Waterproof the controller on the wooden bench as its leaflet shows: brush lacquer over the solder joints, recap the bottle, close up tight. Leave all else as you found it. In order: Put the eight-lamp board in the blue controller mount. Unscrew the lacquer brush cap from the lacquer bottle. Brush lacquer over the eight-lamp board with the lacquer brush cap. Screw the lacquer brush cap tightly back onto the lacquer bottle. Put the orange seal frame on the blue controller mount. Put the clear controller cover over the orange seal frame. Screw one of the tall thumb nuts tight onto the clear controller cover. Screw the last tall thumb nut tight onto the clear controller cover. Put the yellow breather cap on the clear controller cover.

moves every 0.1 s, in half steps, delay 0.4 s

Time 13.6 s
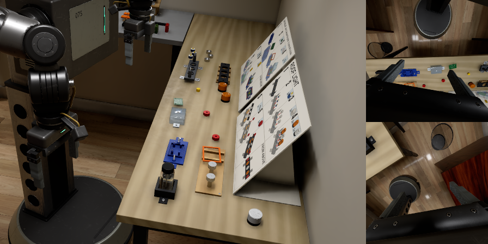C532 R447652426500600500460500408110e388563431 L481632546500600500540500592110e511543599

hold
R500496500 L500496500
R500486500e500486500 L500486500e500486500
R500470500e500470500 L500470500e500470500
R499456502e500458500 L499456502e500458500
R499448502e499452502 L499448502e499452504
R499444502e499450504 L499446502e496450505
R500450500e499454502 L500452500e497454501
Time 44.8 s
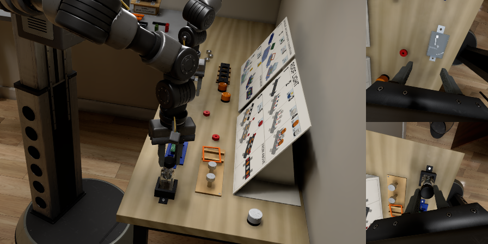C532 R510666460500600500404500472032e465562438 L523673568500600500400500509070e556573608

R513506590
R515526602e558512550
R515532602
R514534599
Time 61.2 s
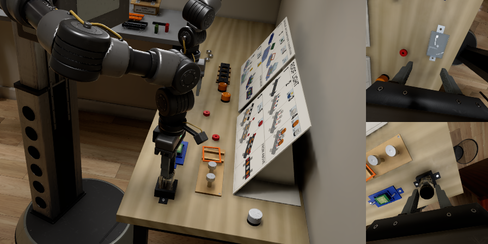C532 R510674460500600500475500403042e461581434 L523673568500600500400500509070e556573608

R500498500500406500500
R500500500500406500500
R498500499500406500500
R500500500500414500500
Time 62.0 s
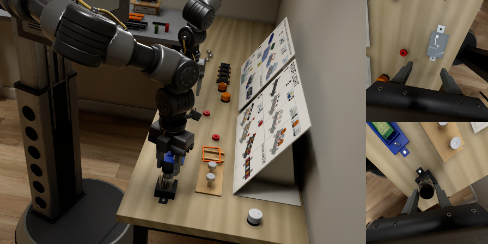C532 R510674460500600500589500454042e463574435 L523673568500600500400500509070e556573608

hold
hold
hold
hold
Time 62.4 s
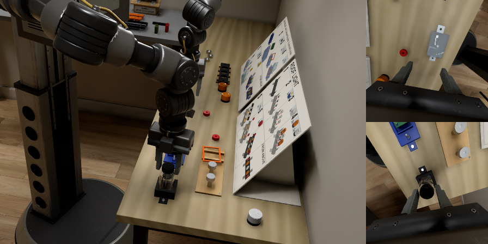C532 R510674460500600500595500470042e463573436 L523673568500600500400500509070e556573608

hold
R500498500500506500500
R500498500500536500500e500498500
R500500500500568500500
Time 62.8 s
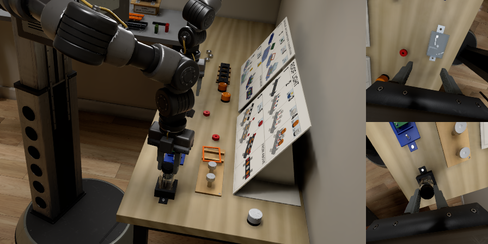C532 R510674460500600500595500470032e463573436 L523673568500600500400500509070e556573608

R500500500500584500500
R500500500500588500500
R500498500500588500500
R500498500500588500500e498512495
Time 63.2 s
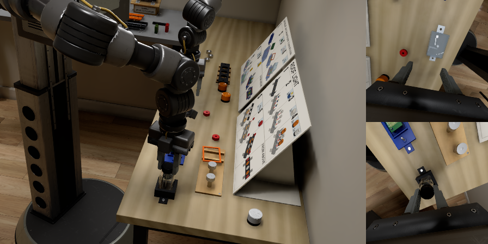C532 R510674460500600500589500454032e463573436 L523673568500600500400500509070e556573608

R500498500500590500500
R500498500500588500500
R500498500500580500500
R500498500500574500500e496506499
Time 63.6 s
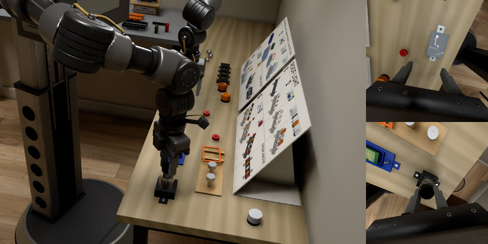C532 R510674460500600500546500411032e462577435 L523673568500600500400500509070e556573608

R500498500500566500500
R500498500500558500500
R500498500499540502500
hold
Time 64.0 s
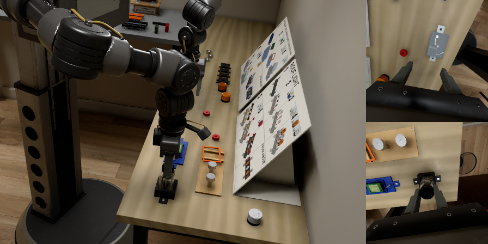C532 R510674460500600500490500401032e461580434 L523673568500600500400500509070e556573608

hold
hold
hold
hold
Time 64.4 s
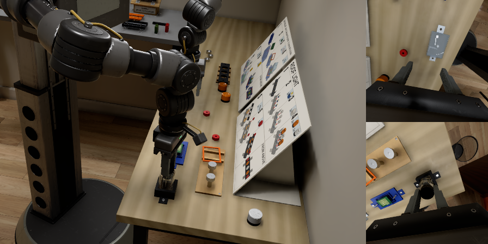C532 R510674460500600500462500407032e461581434 L523673568500600500400500509070e556573608

R497498501
hold
hold
R497498501500508500514
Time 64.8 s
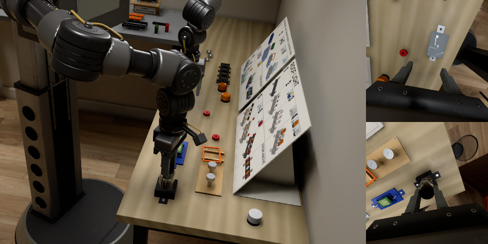C532 R510674460500600500462500408032e461581434 L523673568500600500400500509070e556573608

hold
hold
hold
R500498500
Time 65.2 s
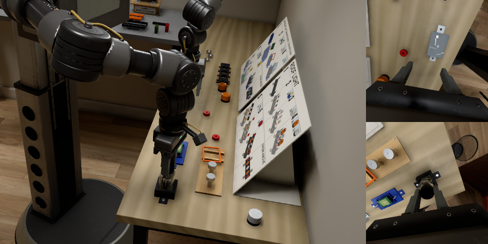C532 R510674460500600500461500408032e461581434 L523673568500600500400500509070e556573608

hold
hold
hold
R499488502500498500500
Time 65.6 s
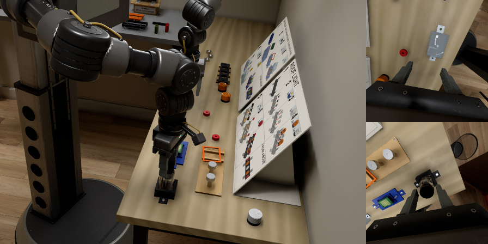C532 R509673460500600500459500409046e461581434 L523673568500600500400500509070e556573608

R499470502500496500500e501474498
R513460516500478500526e515460510
R536466541500448500500e541460528
R555478568500422500500e564458552
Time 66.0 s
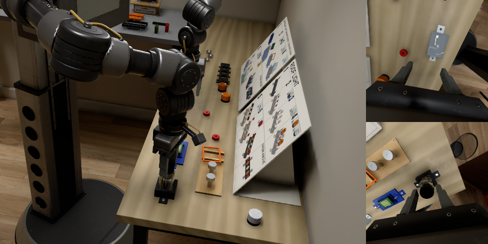C532 R510673460500600500458500409046e461581434 L523673568500600500400500509070e556573608

R566490581500410500500e574464569
R569496584500404500500e576476580
R569498584500404500500e570490580
R567504581500404500500
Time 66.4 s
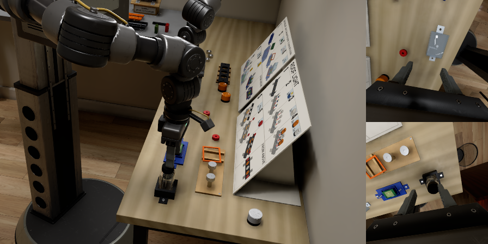C532 R514666465500600500482500402061e464574436 L523673568500600500400500509070e556573608

R567512581500404500500
R563524577501406498500
R558542573501406498500
R545556556501416498500
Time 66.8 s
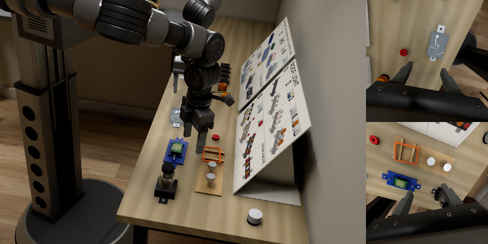C532 R528666483499600500548500412072e479569452 L523673568500600500400500509070e556573608

R528560534499430497500
R514552514499446497500
R503538503500464500500
R500522500500480500500
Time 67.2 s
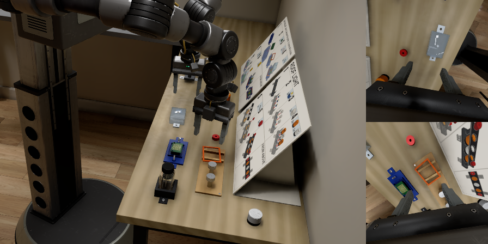C532 R540672498499600500592501461072e491572472 L523673568500600500400500509070e556573608

R500510500e499516497
R500502500e498510495
R500500500500500500500e496502499
hold
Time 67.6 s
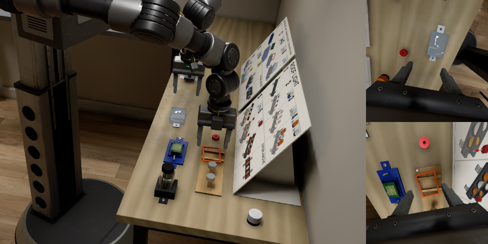C532 R543682501499600500600501495072e495578481 L523673568500600500400500509070e556573608

hold
hold
hold
hold
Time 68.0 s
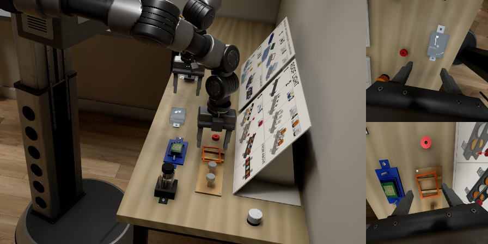C532 R543683502500600500600500498072e495580481 L523673568500600500400500509070e556573608

hold
hold
R500502500
hold
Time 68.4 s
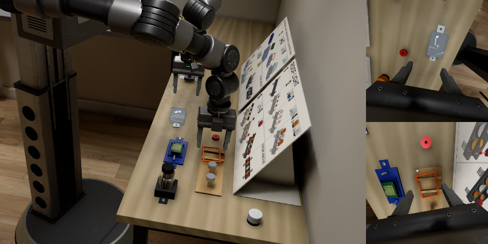C532 R543683502500600500600500497072e495580481 L523673568500600500400500509070e556573608

hold
hold
R503516499
R503532497
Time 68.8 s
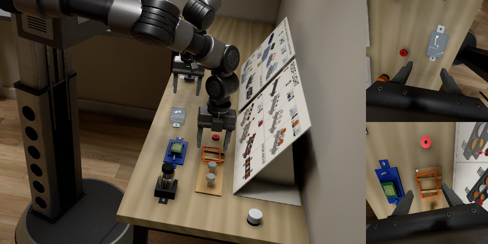C532 R543683501500600500600500497072e495580481 L523673568500600500400500509070e556573608

R503536499e497536507
R503526499e497530503
R501516498e497520501
hold
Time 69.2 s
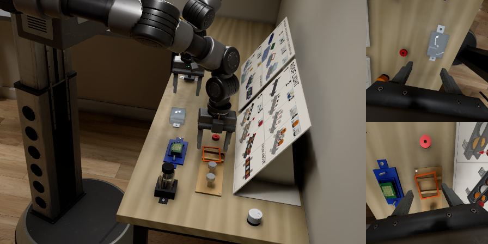C532 R544685501499600500600501497072e495581482 L523673568500600500400500509070e556573608

hold
R499498502
hold
hold
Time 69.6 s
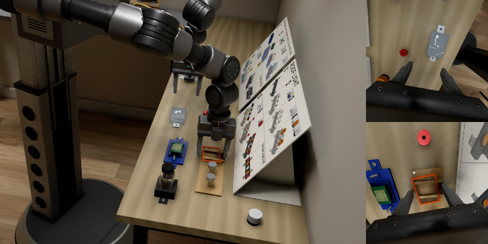C532 R544690501500600500600500497072e495587483 L523673568500600500400500509070e556573608

R500498500
hold
hold
R499500502
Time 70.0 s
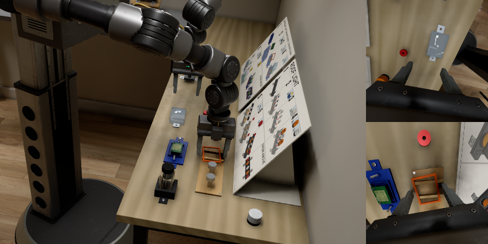C532 R544690501500600500600500497072e495587483 L523673568500600500400500509070e556573608

hold
hold
hold
R500500500500502500482
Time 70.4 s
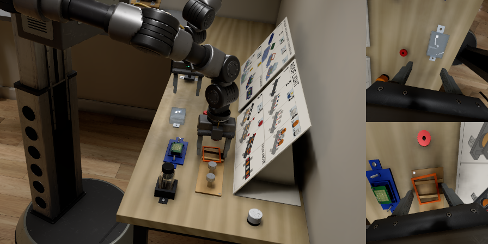C532 R544689501500600500600500497072e495587483 L523673568500600500400500509070e556573608

hold
hold
hold
hold
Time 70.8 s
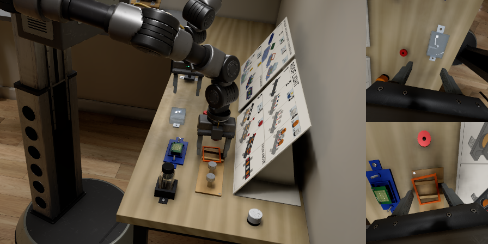C532 R544690501500600500600500497072e495587483 L523673568500600500400500509070e556573608

hold
hold
hold
R494482500
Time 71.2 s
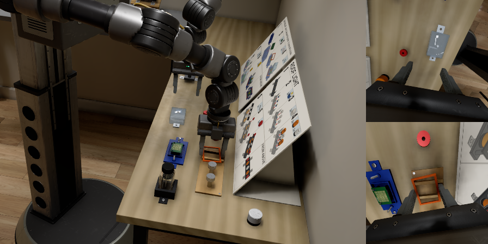C532 R544690501500600500600500497056e495587483 L523673568500600500400500509070e556573608

R482466502501502498500
R455464506501506498500
R423476511500510500500
R404488515499510502500
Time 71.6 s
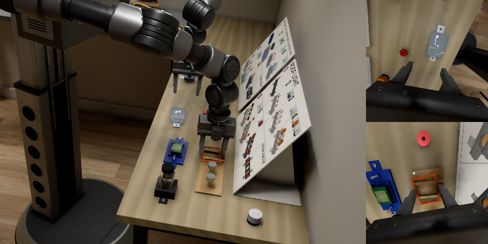C532 R544689501500600500600500497056e495587483 L523673568500600500400500509070e556573608

R404500515499510502500
R415514515502510501500e481510461
R436524512502508501500
R462528505
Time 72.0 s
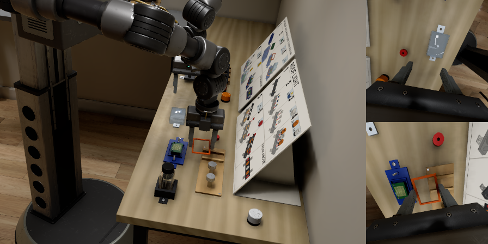C532 R533683503501600500600499492056e492582473 L523673568500600500400500509070e556573608

R487526501499502502500
R497518501
hold
R500500500
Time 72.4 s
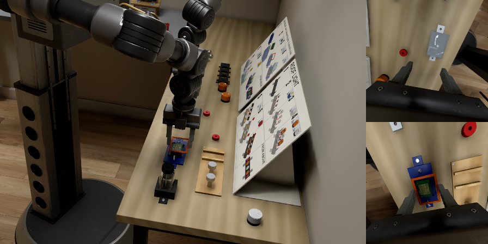C532 R518685505501600500599499486056e487583464 L523673568500600500400500509070e556573608

hold
hold
hold
hold
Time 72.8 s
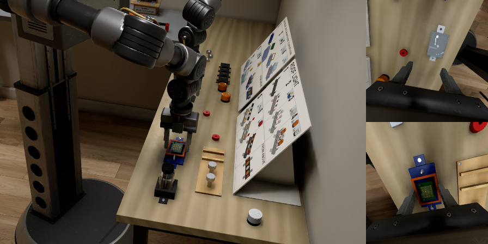C532 R517689506500600500599500485056e487586464 L523673568500600500400500509070e556573608

hold
hold
hold
hold
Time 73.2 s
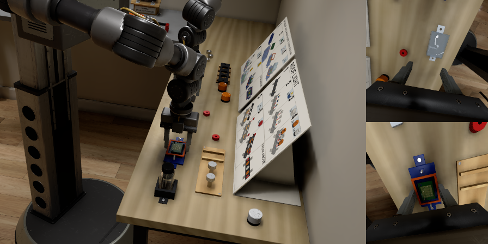C532 R517689505500600500599500485056e487586464 L523673568500600500400500509070e556573608

hold
hold
R499502502
R499506502
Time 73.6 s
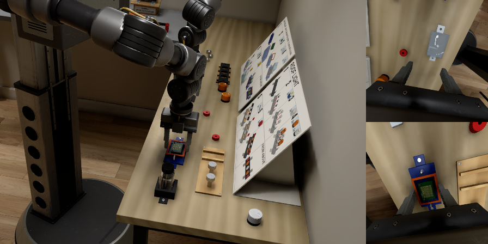C532 R517689505500600500599500485056e487586464 L523673568500600500400500509070e556573608

R497508501
R498508499
R500510500
R500510500
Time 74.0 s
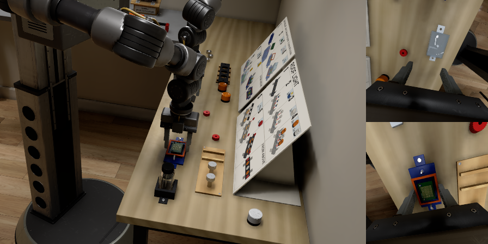C532 R517689506500600500599500485056e487586465 L523673568500600500400500509070e556573608

R500510500
R500500500
hold
hold
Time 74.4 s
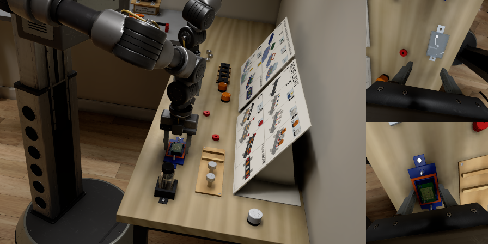C532 R516691506500600500599500485056e487587465 L523673568500600500400500509070e556573608

hold
hold
hold
R500500500500500500512
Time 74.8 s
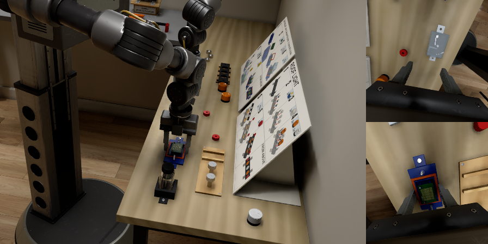C532 R516692506500600500599500485056e487588465 L523673568500600500400500509070e556573608

hold
hold
hold
hold
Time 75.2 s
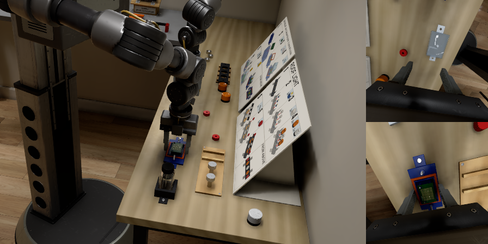C532 R516692506500600500599500485056e487588465 L523673568500600500400500509070e556573608

R500498500
hold
R500484500
R498464499500498500470
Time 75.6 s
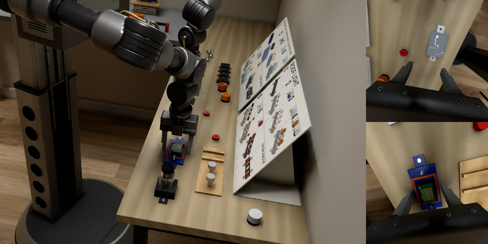C532 R516692506500600500599500485068e487588465 L523673568500600500400500509070e556573608

R501434492500476500500
R502412484500444500500
R506406457500420500500
R509414426500406500500e470406461
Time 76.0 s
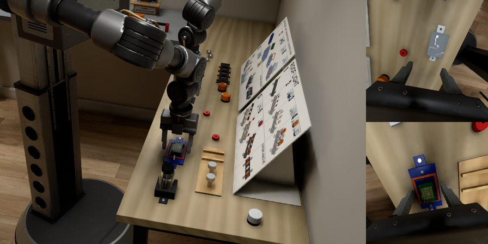C532 R516689506500600500599500485068e487587465 L523673568500600500400500509070e556573608

R511440397502402501500 L493504485
R513466381502402501500 L483508466
R514486373500402500500 L477518448
R517492372500402500500e464488460 L473528441
